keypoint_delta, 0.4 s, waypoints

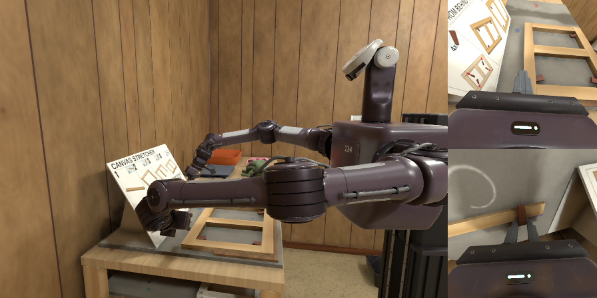R -195 414 1218, -45 88 -14, -16 -24 -96, 19. L -134 361 732, 18 53 83, 98 0 -21, 0. Base. Camera 444, 0 17 99, 100 0 0

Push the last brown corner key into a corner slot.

R500500500502505515497497485 L500500500500500500500500500 B500500500
